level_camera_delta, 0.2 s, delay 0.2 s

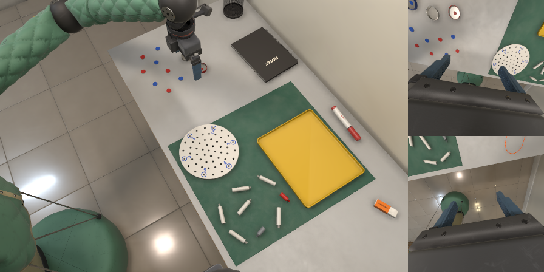R 3 686 -11, 0 100 0, 54 0 -84, 89. L -89 727 606, 0 100 0, 49 0 -87, 110. Camera 934, -5 89 45, 100 6 0

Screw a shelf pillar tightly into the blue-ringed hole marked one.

R555554568500465499487 L502501500500500500500
